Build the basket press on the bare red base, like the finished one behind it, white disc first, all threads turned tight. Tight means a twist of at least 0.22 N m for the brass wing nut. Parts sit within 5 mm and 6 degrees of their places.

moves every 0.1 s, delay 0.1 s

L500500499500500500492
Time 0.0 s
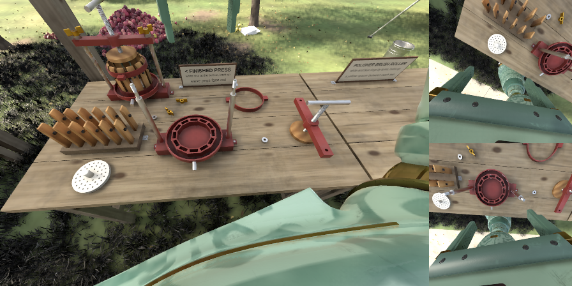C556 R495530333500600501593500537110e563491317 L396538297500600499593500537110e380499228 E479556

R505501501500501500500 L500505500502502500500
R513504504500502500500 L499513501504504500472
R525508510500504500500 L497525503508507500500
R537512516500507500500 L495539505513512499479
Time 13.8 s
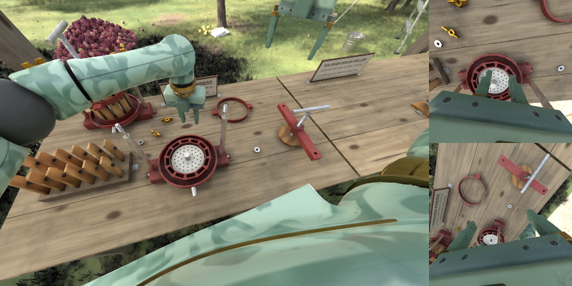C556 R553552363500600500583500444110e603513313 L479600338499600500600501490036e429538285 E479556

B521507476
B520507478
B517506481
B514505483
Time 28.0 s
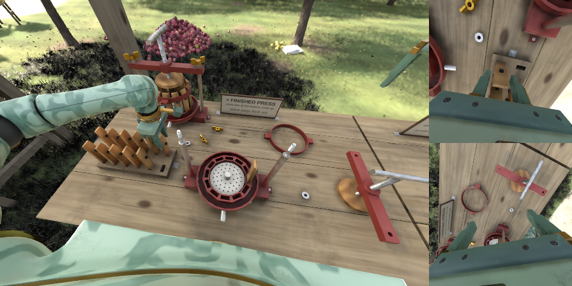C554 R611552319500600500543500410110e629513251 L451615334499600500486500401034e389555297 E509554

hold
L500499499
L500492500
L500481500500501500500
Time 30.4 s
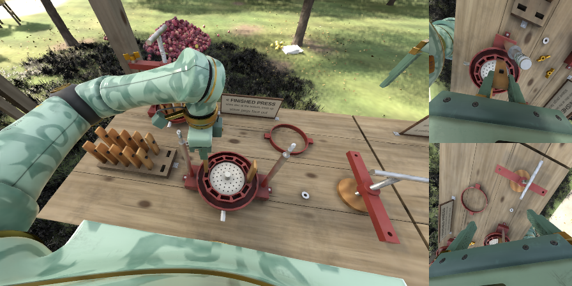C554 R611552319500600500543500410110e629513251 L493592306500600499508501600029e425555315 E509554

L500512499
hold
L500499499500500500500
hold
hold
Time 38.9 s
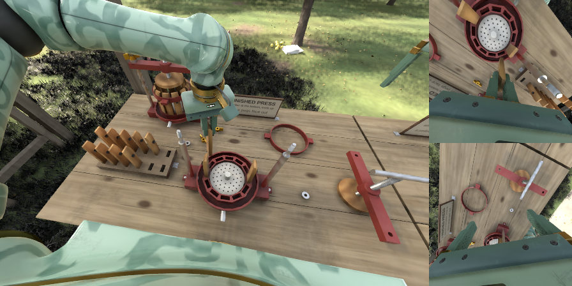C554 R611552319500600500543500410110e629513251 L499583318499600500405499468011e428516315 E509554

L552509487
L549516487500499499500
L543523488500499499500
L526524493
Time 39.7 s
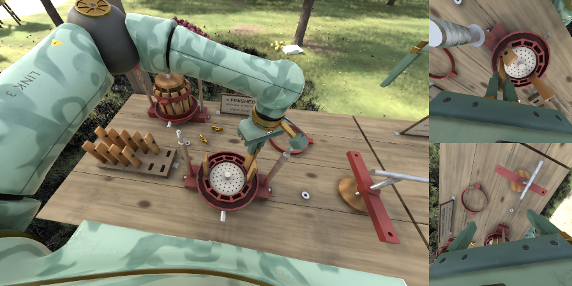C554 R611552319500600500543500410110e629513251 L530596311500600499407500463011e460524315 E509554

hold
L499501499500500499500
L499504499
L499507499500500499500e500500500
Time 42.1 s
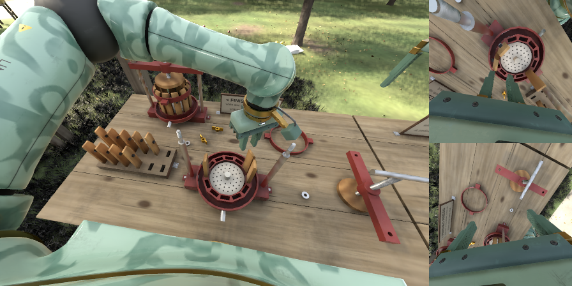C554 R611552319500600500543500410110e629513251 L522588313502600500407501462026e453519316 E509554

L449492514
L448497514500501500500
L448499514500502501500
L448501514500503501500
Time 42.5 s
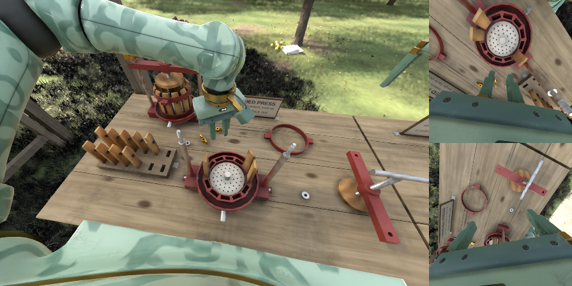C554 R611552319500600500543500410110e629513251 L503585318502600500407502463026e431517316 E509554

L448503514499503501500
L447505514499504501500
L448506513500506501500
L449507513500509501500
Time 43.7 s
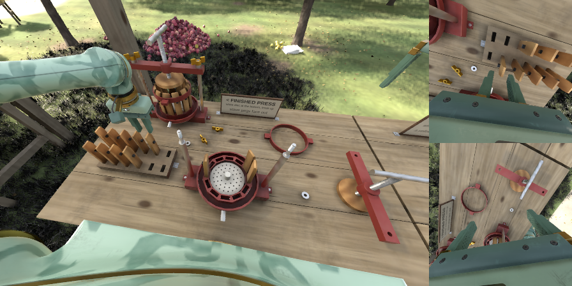C554 R611552319500600500543500410110e630513251 L439601335500600500401500512029e382536292 E509554

L499506500500501500500
hold
hold
L501506500
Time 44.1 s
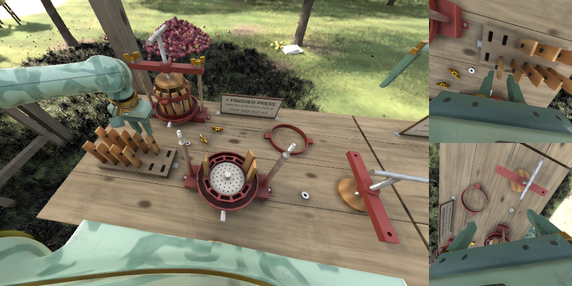C554 R611552319500600500543500410110e630513251 L438604335500600500401500514029e381538291 E509554

L502513501
L502519501
L501522500
L500519500
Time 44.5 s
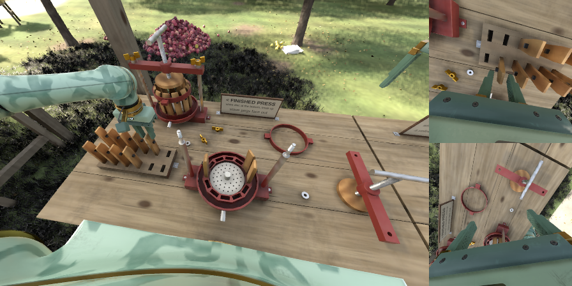C554 R611552319500600500543500410110e629513251 L438611336500600500401500514029e382540292 E509554

L499514500500500500471
L500508499
hold
L500501499
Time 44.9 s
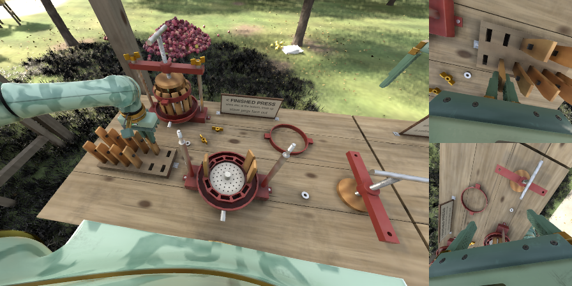C554 R611552319500600500543500410110e629513251 L438616336500600500401500514011e383543293 E509554

L500500499
L500493499
L500484499
L501475499
L505469498500499500500
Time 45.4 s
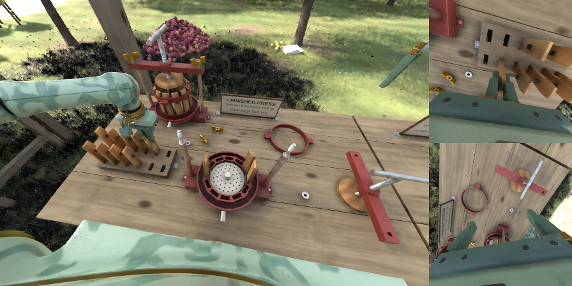C554 R611552319500600500543500410110e630513251 L438613336500600500401500514011e382541293 E509554

L520468496500496500500e508482509
L535471493500494500500
L543477492500494501500
L547482491500493500500
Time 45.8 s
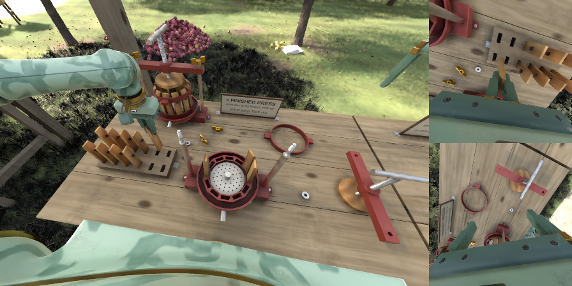C554 R611552319500600500543500410110e630513251 L445601335500600500400500510011e386534296 E509554

L549486490500492500500
L549488490500492500500
L550489491500492499500
L550490491500491499500
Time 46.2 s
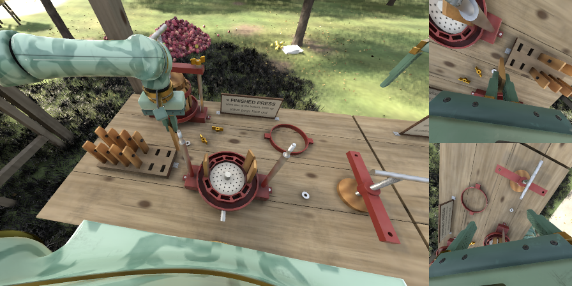C554 R611552319500600500543500410110e629513251 L468593330499600500400499497011e401528307 E509554

L550490489500490499500e543482515
L550491489500489499500e545483512
L550492490500486500500
L549493490500483499500
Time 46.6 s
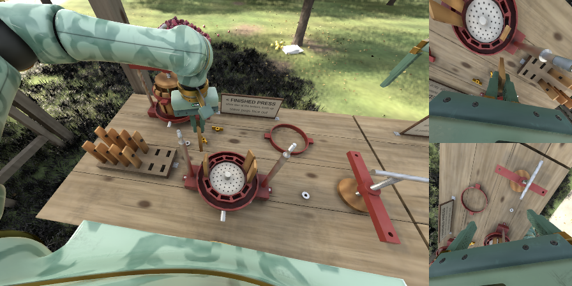C554 R611552319500600500543500410110e629513251 L491588326500600500402500481011e420521314 E509554

L549496488500475499500
L549500488500467499500
L544510489500464499500
L538519490500465499500
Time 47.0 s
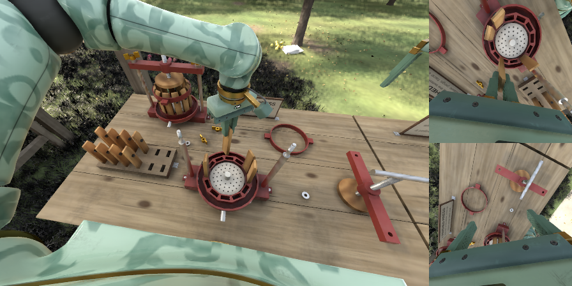C554 R611552319500600500543500410110e629513251 L510587322499600499412499452011e443515316 E509554

L522521494500478499500
L507519498501492499500
L500511500
hold
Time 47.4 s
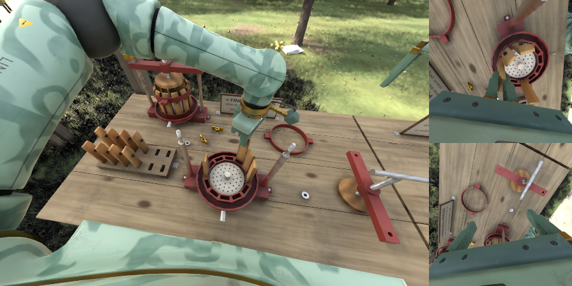C554 R611552319500600500543500410110e629513251 L524595318500600500439500421011e455517315 E509554

hold
hold
L498501500
L497504500
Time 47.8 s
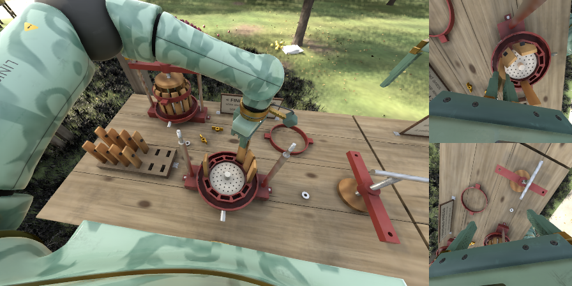C554 R611552319500600500543500410110e629513251 L524596318501600500439500421011e455518315 E509554

L498507500500501499500
L499509500
L500510499
L500511499
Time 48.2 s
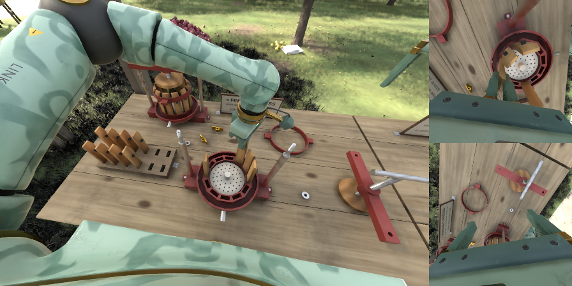C554 R611552319500600500543500410110e629513251 L523599318501600500438501422011e454520316 E509554

L500511500
L499510500
L499506500
hold
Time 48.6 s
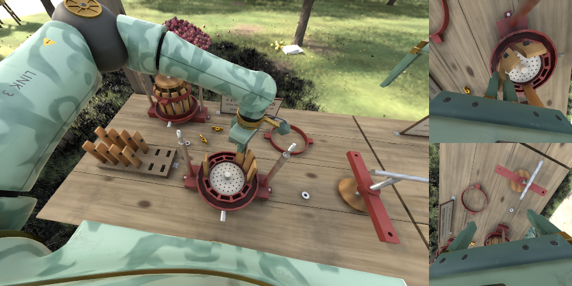C554 R611552319500600500543500410110e629513251 L523604318501600500438501422011e455524317 E509554

hold
L500500500500500500515
hold
hold
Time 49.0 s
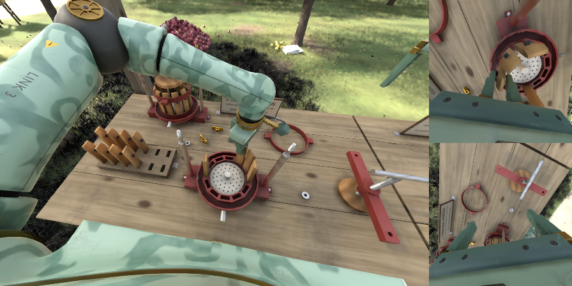C554 R611552319500600500543500410110e629513251 L523605318502600500438501422022e454524317 E509554

hold
L500494499
L500485499
L496473500500502500500e494481497
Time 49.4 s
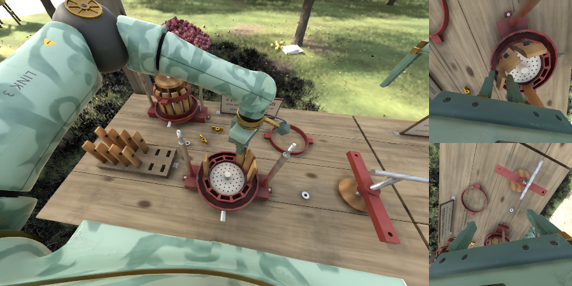C554 R611552319500600500543500410110e629513251 L523603318502600500438501422026e454523317 E509554

L489460500500505500500e487473495
L476460500500511501500
L459472501500519501500
L449484503499524501500
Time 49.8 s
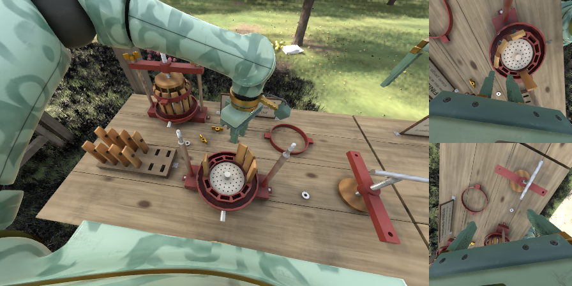C554 R611552319500600500543500410110e629513251 L515588319501600500428501430026e447513315 E509554

L444492504499526501500
L443497503500526501500
L444499503500525501500
L443500502500523501500
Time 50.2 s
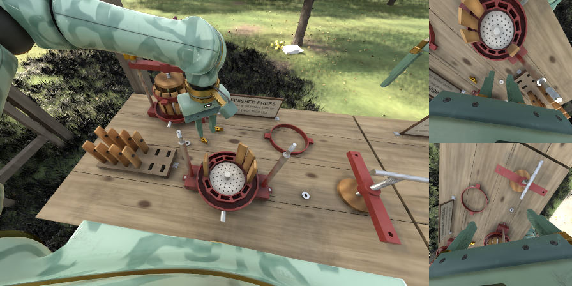C554 R611552319500600500543500410110e629513251 L491584320501600500407501463026e423515314 E509554

L443502501499520501500
L443504501499517501500
L444505500500514501500e452512472
L444507498500510501500
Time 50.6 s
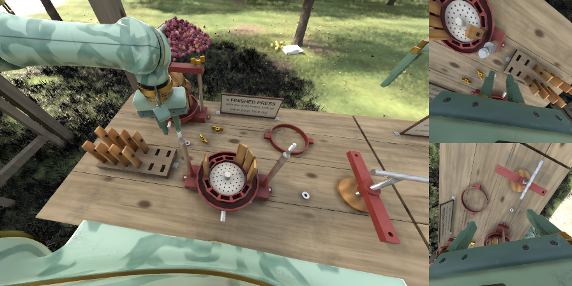C554 R611552319500600500543500410110e630513251 L466585321501600500400501490026e399522305 E509554

L444508497500506501500
L445511497500505501500
L445515498500506501500
L448520499499508501500
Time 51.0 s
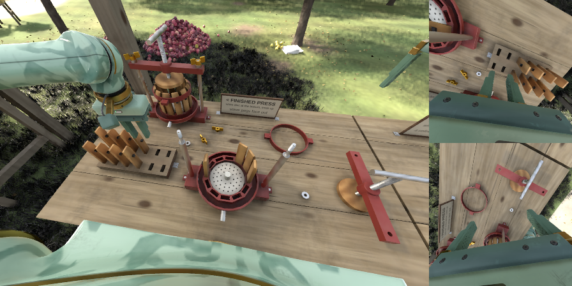C554 R611552319500600500543500410110e630513251 L442589320500600500400500501026e380529289 E509554

L452526500500510501500
L463528500500508501500
L481524500500504501500
L494516500500502500500
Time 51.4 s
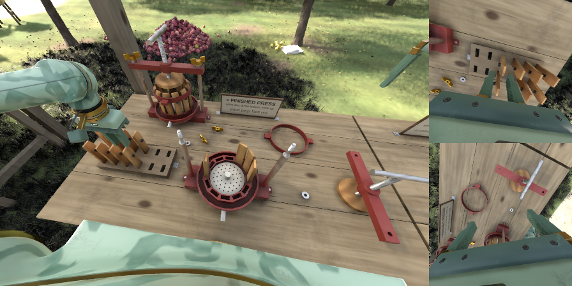C554 R611552319500600500543500410110e630513251 L424601320500600499401500513026e370536274 E509554

L498507500
hold
hold
hold
L501507500
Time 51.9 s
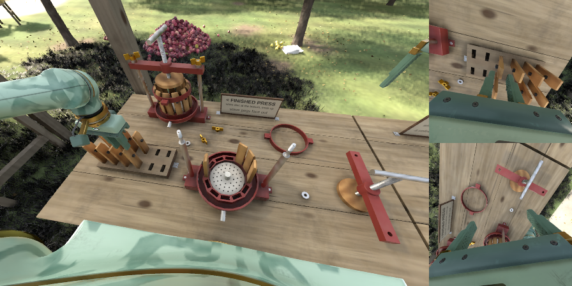C554 R611552319500600500543500410110e630513251 L423604320500600499401500514026e370538273 E509554

L501514500
L500519500500499500500
L500522500
L500520500
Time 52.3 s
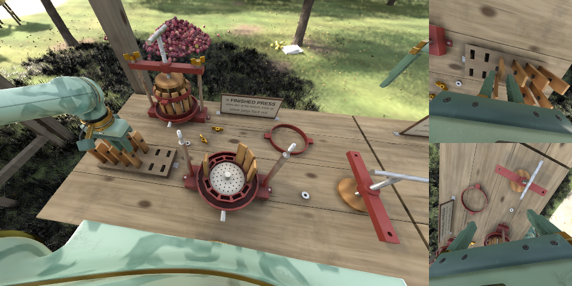C554 R611552319500600500543500410110e629513251 L423609320500600499401500514026e370539274 E509554

L500515500501500500474
L500507499
hold
hold
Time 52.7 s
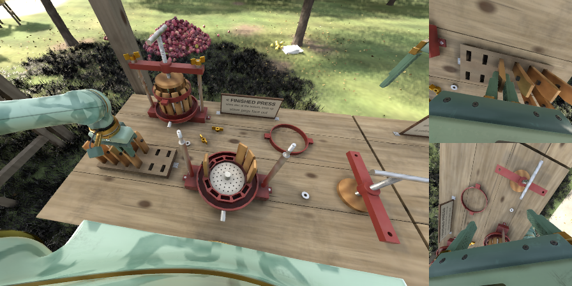C554 R611552319500600500543500410110e629513251 L423616320500600500401500513011e371541275 E509554

hold
L500492499
L500483499
L502473500
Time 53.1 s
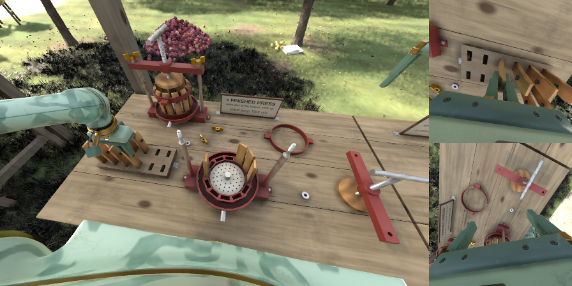C554 R611552319500600500543500410110e630513251 L423613320500600500401500513011e370540275 E509554

L507467500499499500500
L521466501499496501500e508487516
L536469501500493501500e515482528
L546475501500487500500
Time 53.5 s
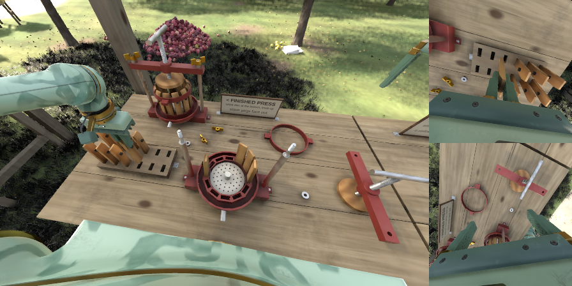C554 R611552319500600500543500410110e630513251 L430599321499600500400499509011e372537277 E509554

L550481501500481500500
L552484501500477500500
L552487500500474499500
L552488500500472499500
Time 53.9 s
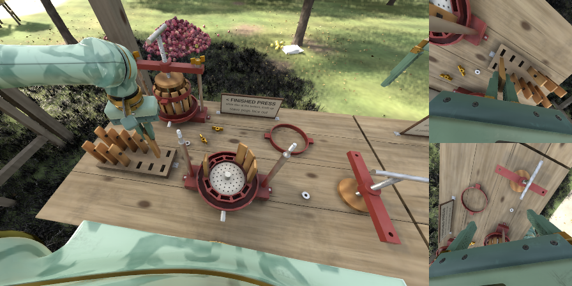C554 R611552319500600500543500410110e629513251 L452591321498600500402498479011e384527294 E509554

L552489501500471499500
L553491501501470499500
L554492500501470499500
L554493500500470499500
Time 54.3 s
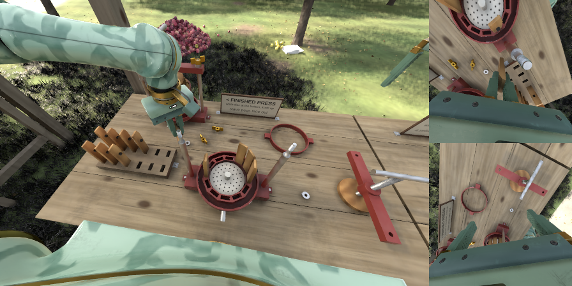C554 R611552319500600500543500410110e629513251 L473587321499600500418499443011e404518307 E509554

L554496501500469499500
L554500501501469499500
L553505501501470498500
L549514501501472498500e550499504
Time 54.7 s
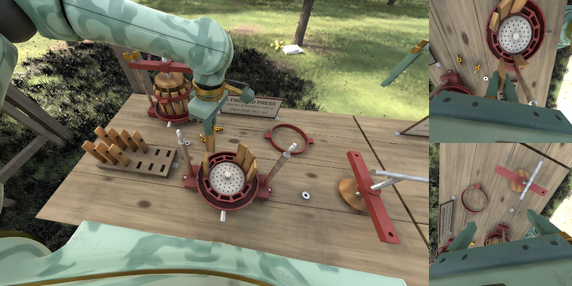C554 R611552319500600500543500410110e629513251 L500586322499600500457499410011e428511313 E509554

L541522501500475499500e545504502
L525523500500485499500
L509520500501495499500
L501512501
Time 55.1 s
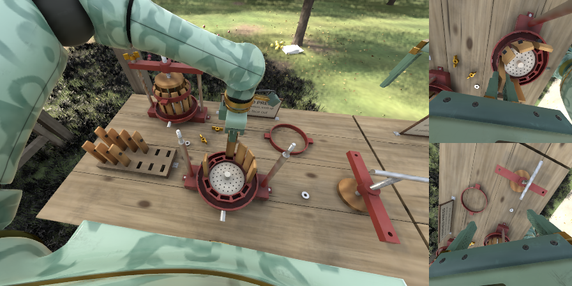C554 R611552319500600500543500410110e629513251 L514595322499600500485500401011e447513315 E509554

L499503500500499499500
hold
hold
L499502499500501500500
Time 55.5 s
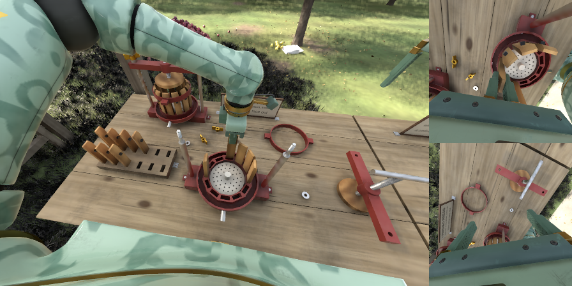C554 R611552319500600500543500410110e629513251 L515597322500600500487500401011e448515315 E509554

L498504499500501499500
L498506499500501499500
L499509500
L500511500
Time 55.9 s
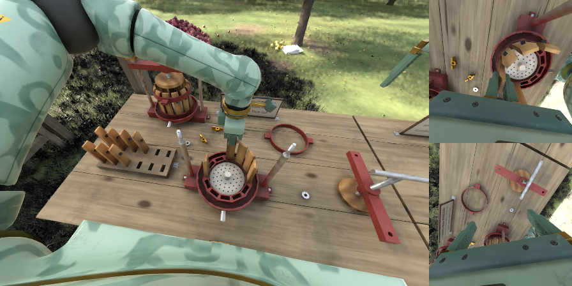C554 R611552319500600500543500410110e629513251 L514599322501600500485500401011e447516316 E509554

L500512499
L499511499
L499509500
L500504500
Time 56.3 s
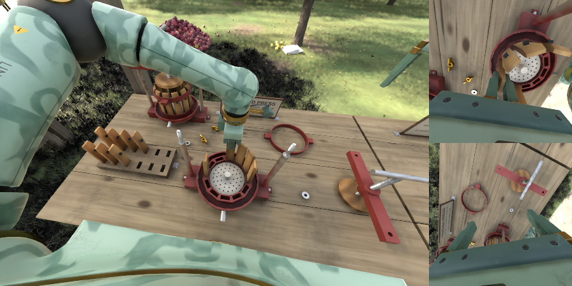C554 R611552319500600500543500410110e629513251 L514604322501600500485500401011e447519317 E509554

L500501499
hold
hold
L500500500500500500515
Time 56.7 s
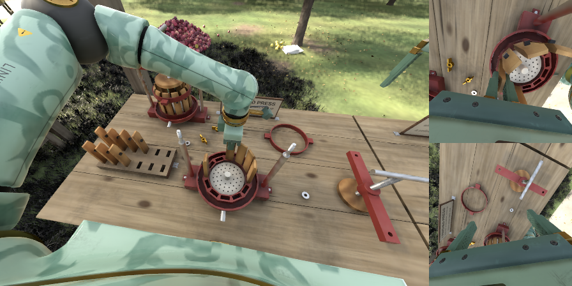C554 R611552319500600500543500410110e629513251 L514605322501600500485500401011e448520317 E509554

hold
hold
hold
L500495499
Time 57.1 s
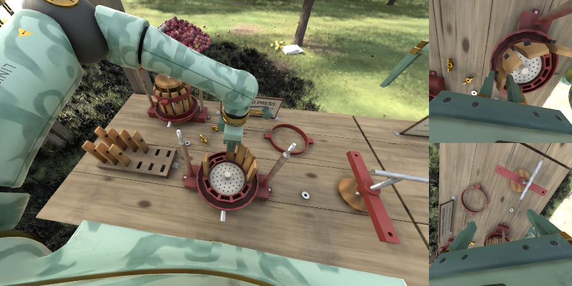C554 R611552319500600500543500410110e629513251 L514605322501600500485500401026e448520317 E509554

L499487499
L498475499500501500500
L495462500500502500500
L484460502500507500500
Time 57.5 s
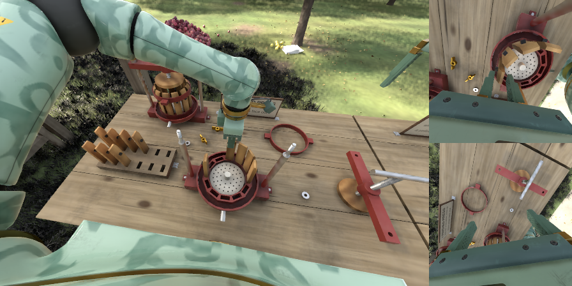C554 R611552319500600500543500410110e629513251 L514597322501600500484500401026e446517316 E509554

L468468505500515500500
L456480508500520500500
L450491509500522501500
L449498509500523501500e453508493
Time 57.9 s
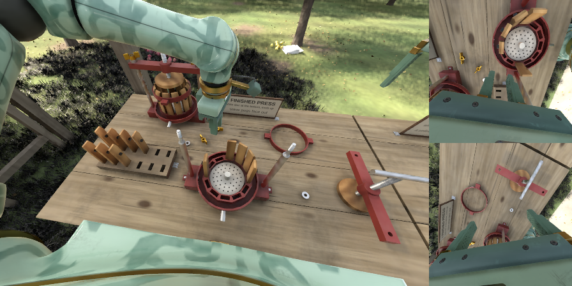C554 R611552319500600500543500410110e630513251 L499585325502600500462501408026e431511314 E509554

L449503509500524501500
L449505509500523501500
L448505509500521501500
L448505509500519501500
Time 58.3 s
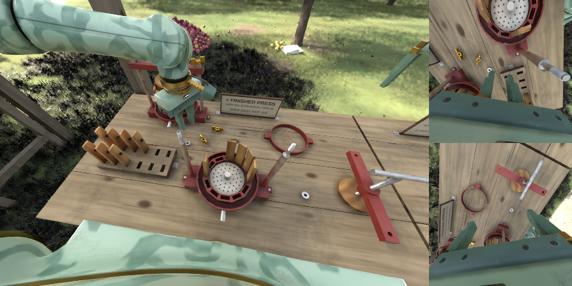C554 R611552319500600500543500410110e629513251 L479586328502600500435501424026e410516309 E509554

L448505508500517501500
L449507508500518501500
L450510508500522501500
L450512508500528501500
